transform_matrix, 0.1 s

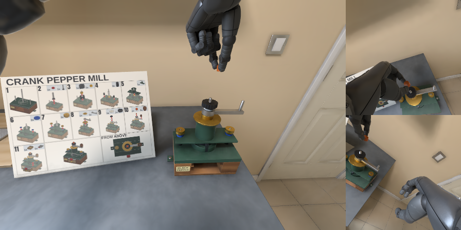R 402 -321 304, 0 0 -100, 100 1 0, 36, tips 15 21 124, 23 72 125, 6 72 126, -10 40 66, -21 39 60. L 510 -104 313, 7 -25 -97, -96 -27 0, 0, tips 15 -40 124, 15 -65 125, 7 -45 65, -10 -43 58, -21 -42 52. Base. Head 0 17. Camera 218 -1 363, 85 0 -52, 0 -100 0
right matrix: -0.007 1.000 -0.001 0.402 1.000 0.007 -0.004 -0.321 -0.004 -0.002 -1.000 0.304; gripper: 0.036; thumb: 0.015 0.021 0.124; index: 0.023 0.072 0.125; middle: 0.006 0.072 0.126; ring: -0.010 0.040 0.066; little: -0.021 0.039 0.060
left matrix: 0.258 -0.964 0.068 0.510 -0.930 -0.267 -0.251 -0.104 0.260 0.002 -0.966 0.313; gripper: 0.000; thumb: 0.015 -0.040 0.124; index: 0.015 -0.065 0.125; middle: 0.007 -0.045 0.065; ring: -0.010 -0.043 0.058; little: -0.021 -0.042 0.052
base: 0.000 0.000 0.000
head: -0.001 0.297

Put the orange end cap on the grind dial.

right matrix: -0.006 1.000 -0.002 0.403 1.000 0.006 -0.001 -0.323 -0.001 -0.002 -1.000 0.303; gripper: 0.035; thumb: 0.015 0.022 0.124; ring: -0.010 0.041 0.065
left matrix: 0.256 -0.962 0.093 0.510 -0.933 -0.271 -0.236 -0.103 0.253 -0.027 -0.967 0.298; thumb: 0.016 -0.045 0.122; index: 0.016 -0.060 0.124; middle: 0.006 -0.045 0.065
head: 0.000 0.299
